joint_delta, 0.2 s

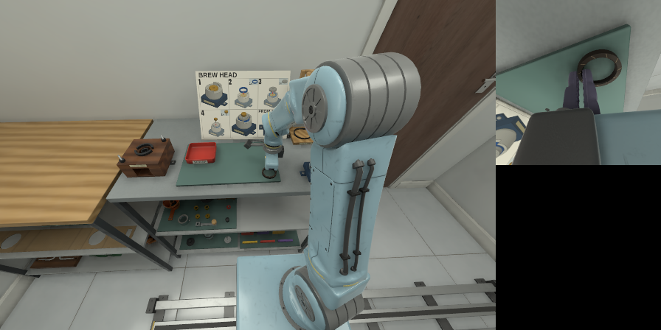R joints -20 17 -11 117 -9 54 87, 469 75 27, 0 1 -100, -99 12 0, 6. Torso joints 349. Base. Camera 20 181 516, 68 -3 -73, -4 -100 0

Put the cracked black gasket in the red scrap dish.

R493484497478473546495494 B500500500
